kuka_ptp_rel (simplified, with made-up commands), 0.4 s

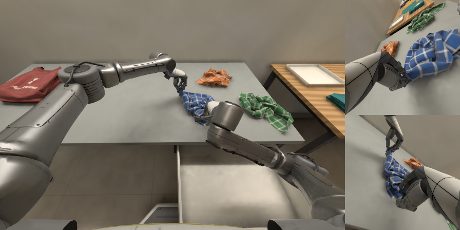R joints 29 39 -48 138 6 -105 70, 534 -171 876, 14 -2 -99, 98 -11 14, 32, tips 15 26 134, 25 75 135, 7 75 135, -12 75 132. L joints 80 26 -76 66 94 -45 -15, 774 -48 872, 2 -2 -100, -41 91 -3, 0, tips 18 -44 133, 25 -60 135, 6 -59 135, -11 -55 131. Torso joints 670. Base. Head 0 49. Camera 135 -2 1366, 66 0 -75, 0 -100 0

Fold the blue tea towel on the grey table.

R: PTP_REL {A1 -0.02, A2 0.02, A3 0.02, A4 -0.05, A5 0.03, A6 0.07, A7 -0.01}
L: PTP_REL {A1 -0.90, A2 11.06, A3 -0.31, A4 15.08, A5 -5.01, A6 3.48, A7 10.68}
